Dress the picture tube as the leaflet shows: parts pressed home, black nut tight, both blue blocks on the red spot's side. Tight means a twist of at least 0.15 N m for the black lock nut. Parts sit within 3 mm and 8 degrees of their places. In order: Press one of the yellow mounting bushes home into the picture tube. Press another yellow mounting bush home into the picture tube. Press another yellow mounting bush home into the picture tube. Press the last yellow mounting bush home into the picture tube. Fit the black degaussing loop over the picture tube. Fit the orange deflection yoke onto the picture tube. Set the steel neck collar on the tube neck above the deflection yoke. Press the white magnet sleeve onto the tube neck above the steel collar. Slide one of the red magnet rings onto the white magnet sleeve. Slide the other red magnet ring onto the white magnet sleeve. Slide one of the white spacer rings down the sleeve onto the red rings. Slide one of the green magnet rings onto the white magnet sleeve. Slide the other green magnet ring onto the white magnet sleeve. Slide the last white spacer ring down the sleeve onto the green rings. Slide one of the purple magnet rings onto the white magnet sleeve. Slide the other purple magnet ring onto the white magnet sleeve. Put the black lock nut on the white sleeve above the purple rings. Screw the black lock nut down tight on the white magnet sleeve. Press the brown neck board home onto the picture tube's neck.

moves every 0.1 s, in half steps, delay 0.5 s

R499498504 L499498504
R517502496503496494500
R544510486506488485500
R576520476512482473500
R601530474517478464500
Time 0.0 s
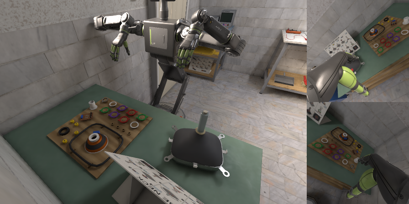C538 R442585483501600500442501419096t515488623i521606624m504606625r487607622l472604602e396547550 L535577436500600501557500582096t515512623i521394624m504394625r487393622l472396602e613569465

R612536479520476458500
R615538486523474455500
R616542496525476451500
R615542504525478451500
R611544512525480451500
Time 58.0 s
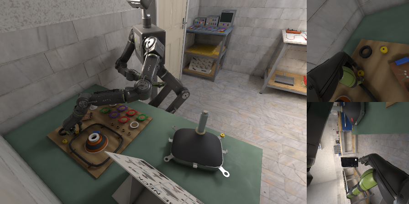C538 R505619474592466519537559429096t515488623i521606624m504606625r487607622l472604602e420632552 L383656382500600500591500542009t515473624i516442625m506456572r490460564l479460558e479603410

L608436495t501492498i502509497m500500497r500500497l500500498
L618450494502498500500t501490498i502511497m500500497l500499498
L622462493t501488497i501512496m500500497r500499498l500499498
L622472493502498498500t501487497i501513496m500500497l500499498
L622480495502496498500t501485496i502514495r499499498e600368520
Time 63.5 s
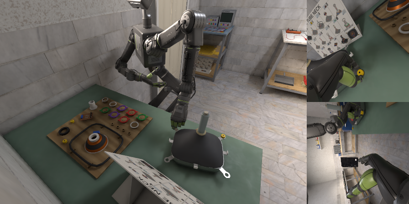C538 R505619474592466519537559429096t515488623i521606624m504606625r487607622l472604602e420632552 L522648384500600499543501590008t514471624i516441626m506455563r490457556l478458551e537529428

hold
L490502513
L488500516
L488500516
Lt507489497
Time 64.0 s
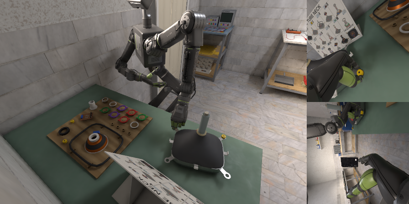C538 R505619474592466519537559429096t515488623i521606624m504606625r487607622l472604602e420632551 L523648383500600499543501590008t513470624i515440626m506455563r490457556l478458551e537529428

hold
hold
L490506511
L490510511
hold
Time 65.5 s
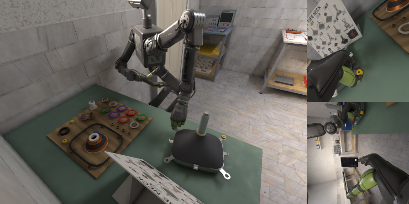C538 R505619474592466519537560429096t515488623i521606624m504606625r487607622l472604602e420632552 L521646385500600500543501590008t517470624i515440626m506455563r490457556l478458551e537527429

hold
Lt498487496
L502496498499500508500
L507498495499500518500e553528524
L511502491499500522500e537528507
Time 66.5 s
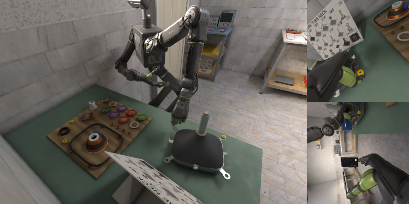C538 R505619474592466519537559429096t515488623i521606624m504606625r487607622l472604602e420632552 L523642384487599499543506590009t517472624i516442626m506455563r490457556l478458551e545528436

L497508504
L497506504
hold
hold
L498492502
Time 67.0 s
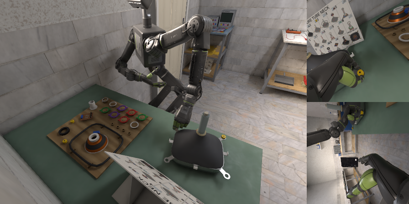C538 R505619474592466519537559429096t515488623i521606624m504606625r487607622l472604602e420632552 L523648383481598499542509590008t517472624i516442626m506455563r490457556l478458551e547535432

L498476502
L498466502
L499464504
L497478504
Lt499486497
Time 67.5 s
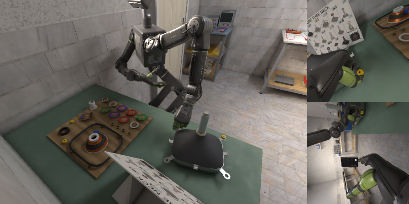C538 R505619474592466519537559429096t515488623i521606624m504606625r487607622l472604602e420632551 L523648383481598500542509590008t517471624i516441626m506455563r490457556l478458551e547534432

hold
hold
L496512499
L496526499
L498528500
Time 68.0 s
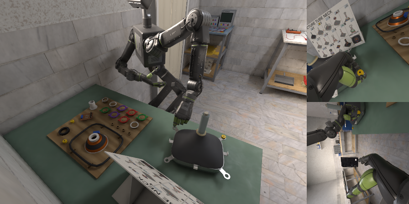C538 R505619474592466519537559429096t515488623i521606624m504606625r487607622l472604602e420632552 L523642384481598500542509590009t516472624i516441626m506455563r490457556l478458551e545529435

L498520500
hold
L498502502
hold
Lt502485496
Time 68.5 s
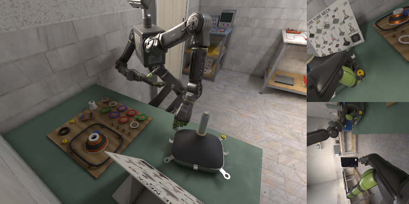C538 R505619474592466519537559429096t515488623i521606624m504606625r487607622l472604602e420632552 L523647383481598500542509590009t515472624i516441626m506455563r490457556l478458551e546533433

Lt501489497i501511496
Lt500496499i500504499
L498498502t499501500i500499500
Lt499503500i500497500
Lt500505500i500495500
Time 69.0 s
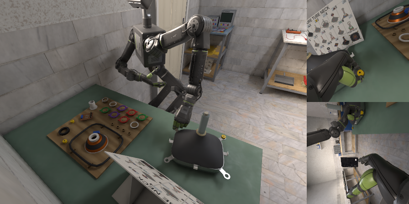C538 R505619474592466519537559429096t515488623i521606624m504606625r487607622l472604602e420632552 L523648383481598499542509590009t515472624i516442625m506455563r490457556l478458551e547534432

Lt500506500i500491500m500502503r500501502l501502502
Lt500501500i499493500m500501503r500502506l501502505
Lt500498500m500501507r500501504l500500504
L498496502t500497500m500500506l500501503
L499486506t500498500m500500502r500500502l500500502
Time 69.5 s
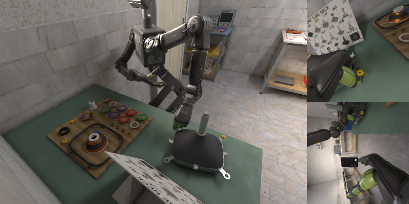C538 R505619474592466519537559429096t515488623i521606624m504606625r487607622l472604602e420632552 L523648383481598500542509590015t515476624i516437626m506455563r490457556l478459551e547534432

L503478510m500500502
L509482523m500500502l501500502
L511494534r500500502
L509506525m500500502l500500502
L502514512m500500502r500500502
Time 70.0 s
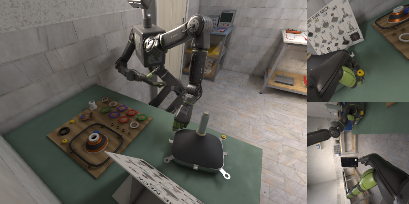C538 R505619474592466519537559429096t515488623i521606624m504606625r487607622l472604602e420632552 L523646384481598500542509590017t515475625i515431626m507456569r490459562l478461557e547533433

L499522506m500500502l500500501
L499530506i500503500r500501501
L499530506i500503500r500501501
Li500504500
hold
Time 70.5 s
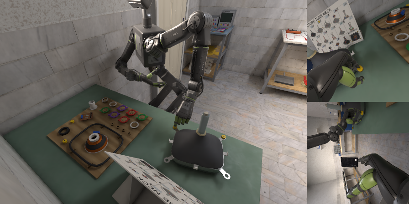C538 R505619474592466519537559429096t515488623i521606624m504606625r487607622l472604602e420632552 L526646389480598498542510590017t515475625i515429626m507457573r490459565l478461559e548532436

Li501506500
L497528510
L496530512i502508500
hold
Li502511499
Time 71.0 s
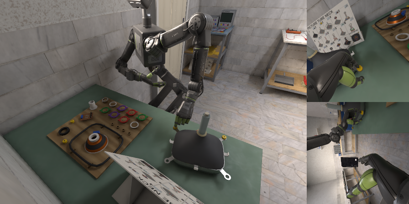C538 R505619474592466519537559429096t515488623i521606624m504606625r487607622l472604602e420631551 L526646388480598495542513590018t515475625i514428625m507457574r490460566l478461559e549533436

Li502512499
L493522509i502513498
L491512509i503514498
L491502507i503515498
L489494507i503516498
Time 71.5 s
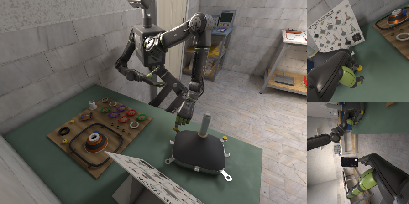C538 R505619474592466519537559429096t515488623i521606624m504606625r487607622l472604602e420632551 L527646388480598494541514590019t515475625i514426626m507457574r490460566l478461559e550533436

L487492490i502511498
L482496471i500500499
L483510475i498492501
L491520491i498490502
L496516501i498491502
Li498488503
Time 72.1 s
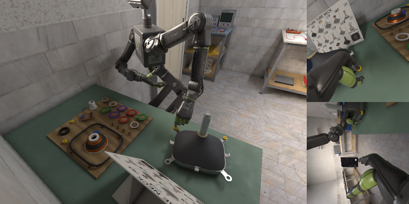C538 R505619474592466519537559429096t515488623i521606624m504606625r487607622l472604602e420632552 L525645387481598499542509590011t515475625i517442624m507457574r490460566l478461559e547531436

Li498486503
Li498485504
Li498483504
L498504502i497481504
L498494500i497479504
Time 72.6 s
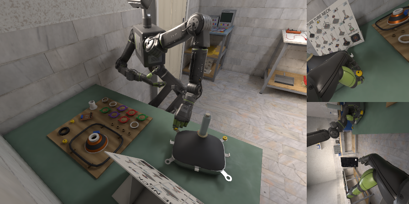C538 R505619475592466519537559428096t515488623i521606624m504606625r487607622l472604602e420631551 L523646384481598498542510590011t515475625i516441623m507457574r490460566l478461559e547533433

L501496492i497481503
L506498489i500504500
L503506494i501510499
L500516500i501510498
L498514502i501505499
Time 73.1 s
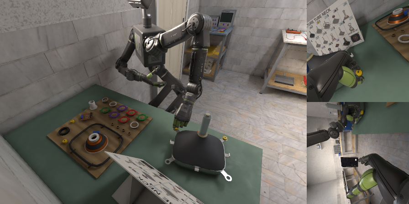C538 R505619474592466519537560429096t515488623i521606624m504606625r487607622l472604602e420632551 L523646384481598499542509590019t515475625i514424627m507457574r490460566l478461559e546533433

L498504502
hold
hold
Lt500495500i500506500
hold
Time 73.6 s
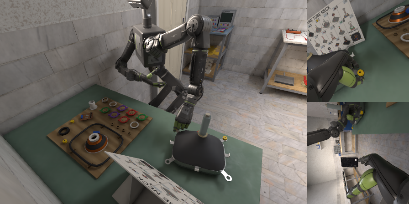C538 R505619474592466519537559429096t515488623i521606624m504606625r487607622l472604602e420632552 L524649382481598500542508590017t515475625i515430626m507457574r490460566l478461559e546535431

Lt500495500i500507500
Lt500500499i501507500
Lt500497499i500504499
Lt501492498i501508497m500500499r500500499l500500499
Lm500500497r500500497l501500497
Lt500492498
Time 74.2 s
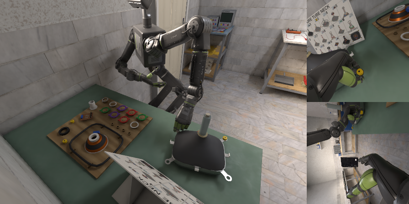C538 R505619474592466519537559429096t515488623i521606624m504606625r487607622l472604602e420632552 L524649382481598500542509590010t515472625i515436626m507457574r490460566l478461559e546535431

Li501508498m500500497r500500497
Lm500500497r500499498l500499498
Lt501493499m500500497r500499498
L498496502
L498492502
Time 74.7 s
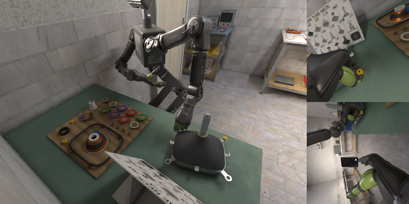C538 R505619474592466519537559429096t515488623i521606624m504606625r487607622l472604602e420632552 L524649382481598500542509590007t515470624i515438626m507456571r490460563l479461557e546535431

hold
Lt501492498i502510497m500500498r499499498l500500498
Lt501490497i502512496
Lt501488497i502513496m500500497r500499497l500499498
Lt501491498i501511497
Lt500497499i500504499m499500500r500501500
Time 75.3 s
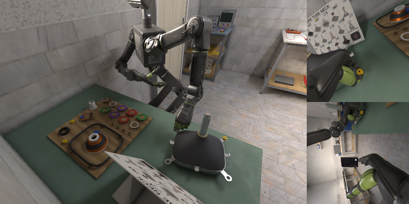C538 R505619474592466519537560429096t515488623i521606624m504606625r487607622l472604602e420632552 L524648382481598500542508590007t515469624i515438626m507456568r491459561l479460555e546535432

L498496502t500501500i500499500m500500502r500501502l500501501
Lt500503500i500497500
L498492502t500505500i500495500
L495470505t500515500i500484499m500500502r500500502l501501502
L487446508m499500505l501501504
L460444484500508498500m499500506r500500502
L428456453501516496500i500497500r500500502l500500504
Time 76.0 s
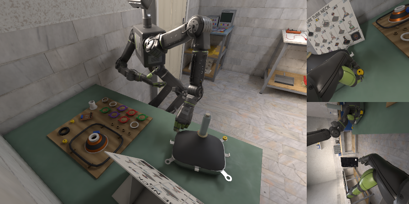C538 R505619474592466519537559429096t515488623i521606624m504606625r487607622l472604602e420632552 L524648382481598499542509590010t515471624i515436626m507456567r490459560l478460554e546534432

L401474444501520494500m500500503r500500502l500500502
L386486450499518494500r500500502l500500502
L378488461499514494500r500500502
L377488473499512494500
L376488480499510494500r500500502
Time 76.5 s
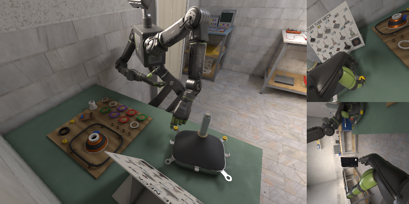C538 R505619474592466519537559429096t515488623i521606624m504606625r487607622l472604602e420632552 L516637378483598501548508587032t514485624i515421625m506456573r490459562l479461558e540526433

L373488484497510495500r500501501
L372490488497508495500
L374490488497506495500
L376492493499504496500
L373492496499504496500
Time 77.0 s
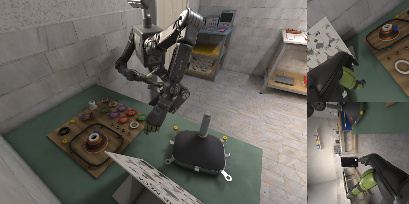C538 R505619474592466519537559429096t515488623i521606624m504606625r487607622l472604602e420632552 L480634367490599503560504580032t515486624i515420625m506456574r490459566l479461560e533530424

L373494500497504495500
L372496502497504495500
L374498502
L374500504496502497500
L374504506496502497500
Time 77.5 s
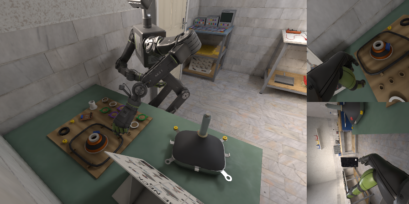C538 R505619474592466519537559429096t515488623i521606624m504606625r487607622l472604602e420632552 L449633365493600502564503577032t515486624i515420625m506456574r490460566l479461560e530551412

L374508508498504498500e373596500
L374512508498504498500
L374516508496504497500
L380528507496504497500
L388534504496506499500
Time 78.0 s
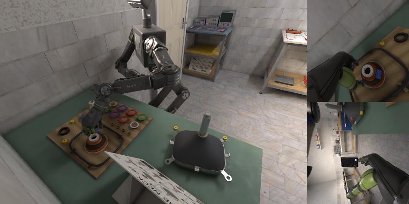C538 R505619474592466519537560429096t515488623i521606624m504606625r487607622l472604602e420632552 L414634366497600501566501576032t515486624i515420625m506456574r490460566l479461560e506586403

L415538502496506499500
L445536500496506499500
L476522501
hold
hold
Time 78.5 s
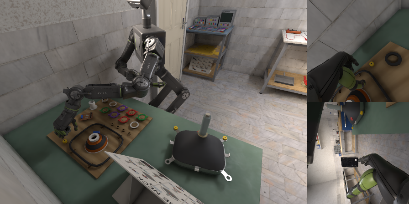C538 R504619474592466519537559429096t515488623i521606624m504606625r487607622l472604602e420632551 L378642368500600501569499572032t515486624i515420625m506456574r490460566l479461560e470598411

L502498500
hold
hold
hold
hold
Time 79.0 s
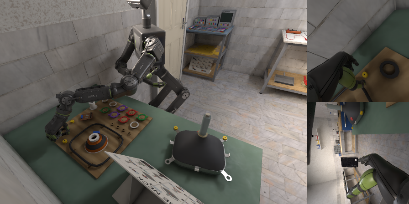C538 R505619474592466519537559429096t515488623i521606624m504606625r487607622l472604602e420632551 L374647367500600500571500571032t515486624i515420625m506456574r490460566l479461560e461599415

L504496503
L506494503
hold
L504496503
hold
hold
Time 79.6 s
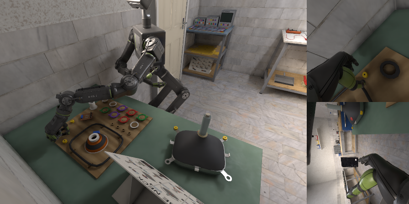C538 R505619474592466519537559429096t515488623i521606624m504606625r487607622l472604602e420632551 L374647367500600500571500571032t515486624i515420625m506456574r490460566l479461560e461599415

L501504504t501495500i500505500
L501514504
L501520504t500495500i500505500
L502518502t500496500i500505500
L502518502t500496500i500505500
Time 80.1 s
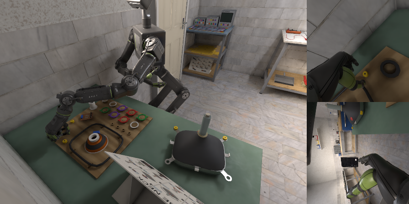C538 R505619474592466519537559429096t515488623i521606624m504606625r487607622l472604602e420632551 L374647367500600500571500571032t515486624i515421625m506456574r490460566l479461560e462599414

L502518502t500496500i500505500
L502516502t500496500i500505500
L502514502t500495500i500505500
L501508504t500495500i500505500
Lt500495500i500505500
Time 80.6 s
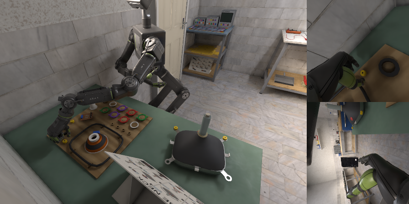C538 R505619474592466519537559429096t515488623i521606624m504606625r487607622l472604602e420632551 L374653368500600500571500571021t515479625i515429625m506457574r490460566l479461560e461601415

Lt500495500i500505500
Lt500495500i500505500
Lt500498500
Lt500496498i501505498m500500499l500500499
Lt500491497i501510497m500500497r500500498l500500497
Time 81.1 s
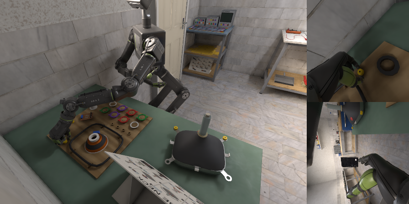C538 R505619474592466519537559429096t515488623i521606624m504606625r487607622l472604602e420632551 L374656368500600500571500571010t515472625i516436626m506457574r490460566l479461560e461602416

Lt501487496i502512496r500500497l501500497
L502492502t501487496m500500497
L502466502t501486496i502512496m500500497r500500497l501499498
L508436501500496502500i502513496m500500497r500500497l501500498
L540420500500482500500m500500497l500500498e543474470
